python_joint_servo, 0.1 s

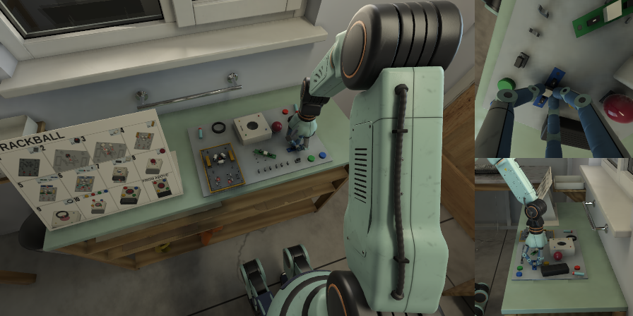R joints 20 36 98 6 36 -26, 457 -177 25, -1 0 -100, 100 3 -1, 9, tips 0 -24 146, 6 3 148, -6 3 148. Torso joints 172. Base. Head -17 57. Camera 46 189 698, 52 -16 -84, -30 -95 0
arm.servo_j([0.343, 0.633, 1.714, 0.103, 0.627, -0.452])
arm.gripper.move(0.009)
arm.move_thumb(0.000, -0.024, 0.146)
arm.move_index(0.006, 0.003, 0.148)
arm.move_middle(-0.006, 0.003, 0.148)
torso.move(0.172)
base.move(0.000, 0.000, 0.000)
head.move(-0.301, 0.999)

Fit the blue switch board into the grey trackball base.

arm.servo_j([0.336, 0.604, 1.719, 0.098, 0.650, -0.439])
arm.gripper.move(0.000)
arm.move_thumb(0.000, -0.018, 0.145)
arm.move_index(-0.004, -0.002, 0.142)
arm.move_middle(0.004, -0.002, 0.142)
